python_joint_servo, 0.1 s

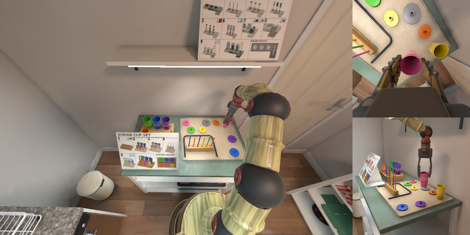R joints 19 30 24 68 0 58 -71, 688 -231 187, 0 -1 -100, 79 -61 1, 58. Torso joints 276. Base. Camera 58 189 916, 67 0 -75, 1 -100 0
arm.servo_j([0.336, 0.520, 0.415, 1.191, -0.009, 1.005, -1.243])
arm.gripper.move(0.058)
torso.move(0.276)
base.move(0.000, 0.000, 0.000)

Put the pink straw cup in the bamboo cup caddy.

arm.servo_j([0.266, 0.438, 0.431, 1.264, 0.000, 1.009, -1.235])
arm.gripper.move(0.050)
